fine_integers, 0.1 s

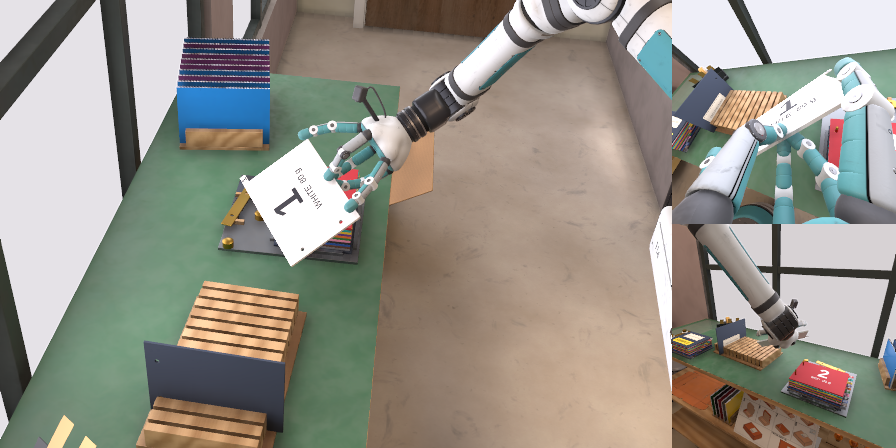R 654 -316 214, 73 45 -51, -29 -47 -83, 2, tips 0 -7 145, 89 -29 145, 6 8 146, -6 8 146, -89 -29 145. Base. Camera 462 919 1076, 11 -78 -61, -98 -19 6
65389,-31570,21424,-20429,8248,-7462,173,0,-738,14519,8895,-2884,14482,589,771,14609,-578,755,14641,-8925,-2896,14526,0,0,0

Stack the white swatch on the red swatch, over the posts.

64809,-35709,19555,-18809,9029,-8594,903,0,1352,12976,8969,-2907,14501,-670,-893,13176,621,-1142,13045,-8952,-2921,14510,27,-20,2
